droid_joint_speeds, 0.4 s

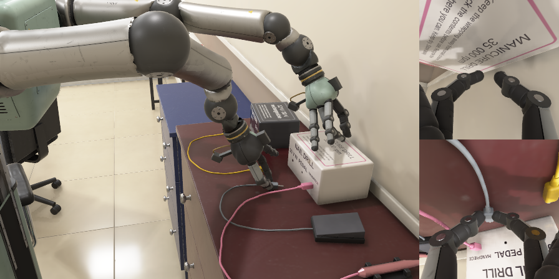R joints 101 18 -120 95 -59 -23 89, 646 -101 1019, 51 -7 -86, 22 97 5, 8, tips 0 -14 145, 23 103 128, 0 11 144, -23 101 130. L joints 94 -9 -115 23 -40 27 10, 830 -75 1130, 43 -45 -78, 69 72 -3, 13, tips 0 16 145, 23 -102 130, 0 -15 146, -23 -102 129. Torso joints 860. Camera 450 -929 1575, 5 89 -46, 100 -7 -2

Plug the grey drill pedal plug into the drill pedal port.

[0.05, 0.02, 0.03, 0.04, -0.05, 0.03, 0.01, 1.00, 0.000, 0.000, 0.000, 0.000, 0.000, 0.000, 0.000, 0.000, 0.000, 0.000, 0.000, 0.000, 0.01, 0.02, 0.02, 0.04, -0.01, -0.03, -0.01, 0.89, 0.000, 0.000, 0.000, 0.000, 0.000, 0.000, 0.000, 0.000, 0.000, 0.000, 0.000, 0.000, 0.000]
